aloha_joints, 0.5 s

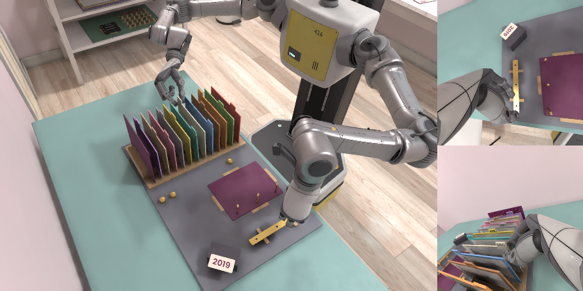R joints 56 64 -43 106 -109 40 -98, 652 -96 133, 10 82 -57, 99 -13 0, 1, tips 16 38 134, 17 63 136, 7 47 80, -11 44 71. L joints 65 69 -46 92 86 -103 61, 634 401 94, -51 -23 -83, -75 -36 56, 32, tips 15 -27 134, 25 -75 135, 7 -75 135, -11 -44 71. Torso joints 521. Base. Camera 1092 633 853, -43 -51 -75, -77 64 1
[1.136, 1.198, -0.795, 1.609, 1.501, -1.805, 1.061, 0.31, 0.015, -0.027, 0.134, 0.025, -0.075, 0.135, 0.007, -0.075, 0.135, -0.011, -0.044, 0.071, 0.982, 1.116, -0.756, 1.851, -1.904, 0.695, -1.707, 0.01, 0.016, 0.038, 0.134, 0.017, 0.063, 0.136, 0.007, 0.047, 0.080, -0.011, 0.044, 0.071, 0.521, 0.000, 0.000, 0.000]

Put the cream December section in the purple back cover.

[1.136, 1.198, -0.796, 1.608, 1.501, -1.804, 1.060, 0.31, 0.014, -0.026, 0.134, 0.025, -0.075, 0.135, 0.007, -0.075, 0.135, -0.011, -0.044, 0.071, 0.986, 1.106, -0.759, 1.850, -1.921, 0.701, -1.694, 0.00, 0.017, 0.041, 0.135, 0.018, 0.059, 0.135, 0.007, 0.047, 0.080, -0.011, 0.044, 0.071, 0.521, 0.000, 0.000, 0.000]
